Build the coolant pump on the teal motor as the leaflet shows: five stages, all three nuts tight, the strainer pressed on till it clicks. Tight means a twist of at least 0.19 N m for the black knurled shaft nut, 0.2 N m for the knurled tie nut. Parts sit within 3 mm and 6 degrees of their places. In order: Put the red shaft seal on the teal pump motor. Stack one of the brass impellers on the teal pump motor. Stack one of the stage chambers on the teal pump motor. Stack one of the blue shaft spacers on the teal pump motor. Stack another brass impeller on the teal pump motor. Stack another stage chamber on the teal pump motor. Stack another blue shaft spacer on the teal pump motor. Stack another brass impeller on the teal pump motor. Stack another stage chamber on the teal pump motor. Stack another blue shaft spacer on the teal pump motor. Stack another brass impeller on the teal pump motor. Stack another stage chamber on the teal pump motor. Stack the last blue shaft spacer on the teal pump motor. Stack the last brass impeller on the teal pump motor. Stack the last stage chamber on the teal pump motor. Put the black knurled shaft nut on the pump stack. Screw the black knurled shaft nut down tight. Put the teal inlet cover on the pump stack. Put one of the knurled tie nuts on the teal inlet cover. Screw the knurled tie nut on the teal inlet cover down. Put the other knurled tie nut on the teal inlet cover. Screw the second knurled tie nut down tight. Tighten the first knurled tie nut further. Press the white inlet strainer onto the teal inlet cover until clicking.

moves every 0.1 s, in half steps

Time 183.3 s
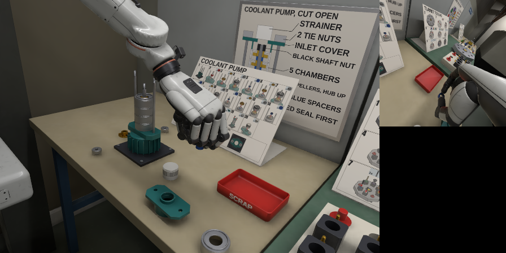C525 R513578399506600507587498450004t525547655i526582657m509564591r485560581l469559574e395462382

R473406530501462502500i501493496
R473406532501462502500r500501499l500500499
R473404532501460502500t501507497m500501499
R473406530501460502500
R473406530504462501500
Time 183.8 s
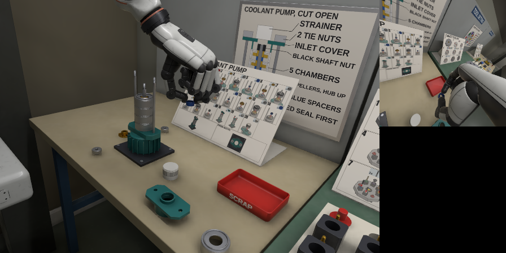C525 R505553408503600507599498485005t524547655i525582657m509564589r486561580l468559572e376460377

R473408532504462501500
R473414532501462502500
R475424533501460502500
R475442533503460503500
R473458532503462503500
